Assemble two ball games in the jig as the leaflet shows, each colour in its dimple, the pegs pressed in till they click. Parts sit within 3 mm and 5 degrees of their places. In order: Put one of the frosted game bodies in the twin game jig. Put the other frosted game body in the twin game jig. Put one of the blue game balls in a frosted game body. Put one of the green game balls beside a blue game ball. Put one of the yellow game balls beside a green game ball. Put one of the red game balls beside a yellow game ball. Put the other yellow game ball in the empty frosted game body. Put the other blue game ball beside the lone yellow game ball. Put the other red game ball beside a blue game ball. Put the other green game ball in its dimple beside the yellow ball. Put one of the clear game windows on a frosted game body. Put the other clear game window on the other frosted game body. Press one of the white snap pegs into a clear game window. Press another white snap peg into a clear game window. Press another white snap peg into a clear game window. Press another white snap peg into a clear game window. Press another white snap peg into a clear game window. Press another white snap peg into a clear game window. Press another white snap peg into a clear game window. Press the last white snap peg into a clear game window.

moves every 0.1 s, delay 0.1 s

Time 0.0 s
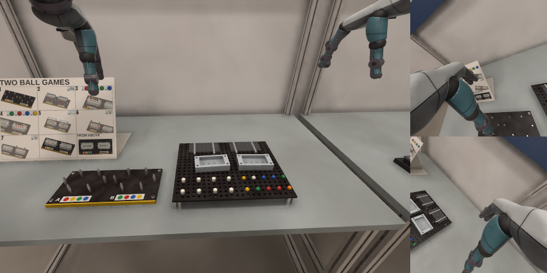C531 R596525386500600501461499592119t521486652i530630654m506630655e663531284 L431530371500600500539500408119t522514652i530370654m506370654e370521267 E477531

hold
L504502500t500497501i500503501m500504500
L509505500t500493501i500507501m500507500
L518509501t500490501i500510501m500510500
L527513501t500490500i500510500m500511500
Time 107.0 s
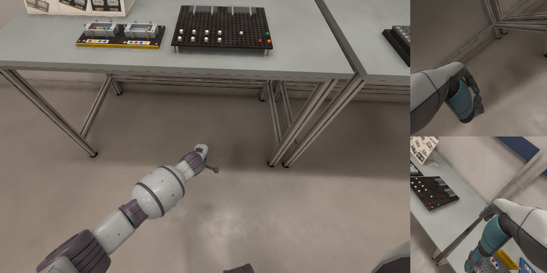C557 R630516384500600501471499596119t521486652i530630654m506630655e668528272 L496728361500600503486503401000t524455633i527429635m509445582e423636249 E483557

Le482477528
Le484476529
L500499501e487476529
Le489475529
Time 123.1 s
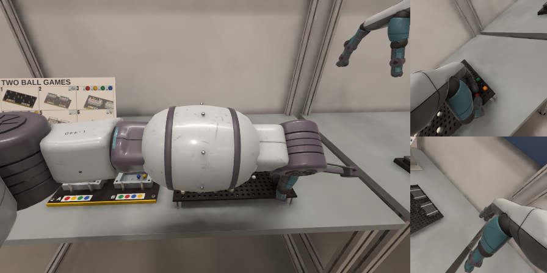C531 R613525391500600501461499592119t521486652i530630654m506630655e663536284 L551602347501600502479502402005t524459633i526423635m509446593e429542305 E477531

Lt500499500i500501501
Lt500495500i500504501
hold
Lt500496500i501505500
Lt500502500i500502500
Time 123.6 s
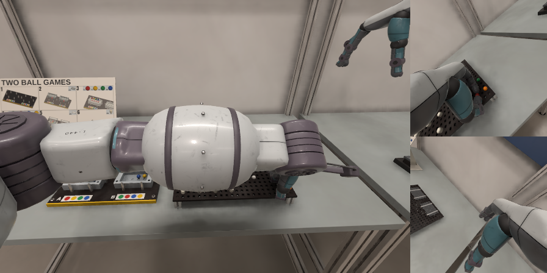C531 R613525391500600501461499592119t521486652i530630654m506630655e663536284 L551601347501600502479502402000t524456633i527427635m509446593e429542305 E477531

Lt500500499i500501499m500500499
Lt500498498i500502499m500500496
L500498500
L500493500t500497499m500500496
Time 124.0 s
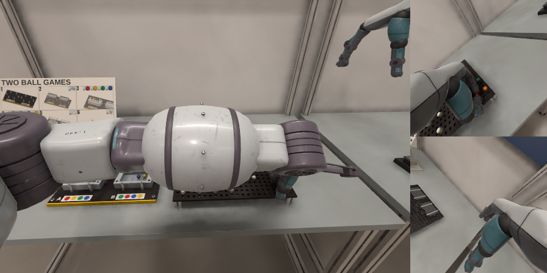C531 R613525391500600501461499592119t521486652i530630654m506630655e663536284 L551602347501600502479502402000t524456633i527428635m509446590e429542305 E477531

L498485500t501497499m500500496e496489499
L493479501i501503499m500500496e492485498
L478481503m500500496e479488494
L462487506m500500496e464493489
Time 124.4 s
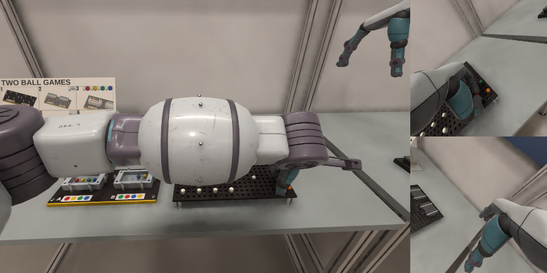C531 R613525391500600501461499592119t521486652i530630654m506630655e663537284 L550596347501600502479503402000t524455632i527428635m509446586e428538305 E477531

L450493507500499499500e454496484
L445497507500497500500i500502499m500499498e453499482
L444500507501496500500t500498500m500499500e454501480
L445500508501496500500m500500502e455501478
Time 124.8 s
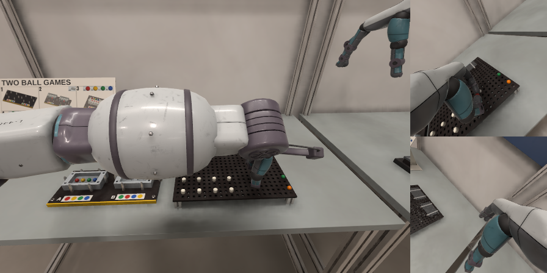C531 R613525391500600501461499592119t521486652i530630654m506630655e663537284 L532593350501600503481503402000t524455633i528429635m509445582e411536299 E477531

L444500508501496500500i500501500m500501503e457500476
L443500508502496501500e457500474
L443501507502496501500e458501472
L444501507501496500500e461501471
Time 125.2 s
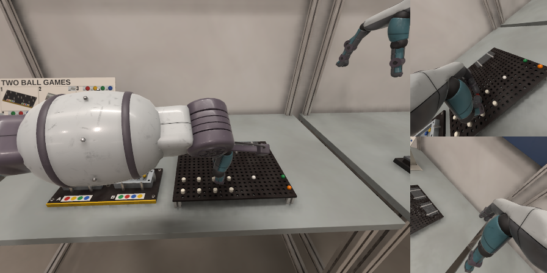C531 R613525391500600501461499592119t521486652i530630654m506630655e663537284 L508592354501600506487506401000t524455633i527428636m509446584e392537289 E477531

L444500508501496500500e463501470
L445501508501496500500e464502469
L444501507502496501500e466502468
L444500507502496501500e469501468
